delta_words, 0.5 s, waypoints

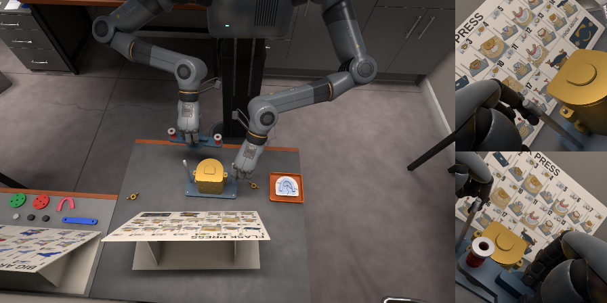R -111 736 486, 0 100 -2, -12 -2 -99, 8, tips 17 33 123, 24 58 124, 6 57 124, -14 43 56. L 47 788 381, 1 100 0, 41 0 91, 25, tips 17 -18 124, 26 -74 125, 6 -44 75, -13 -40 66. Base. Camera 926, 0 86 50, 100 0 0

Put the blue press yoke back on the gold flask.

R right 36 up 47 near 72 tipaway 0 close 8t503525490i499488495m500487493r500500500 L right 40 down 64 near 4 cw 7 close 4t500497500i500502500m500500500r500500500 B500500500
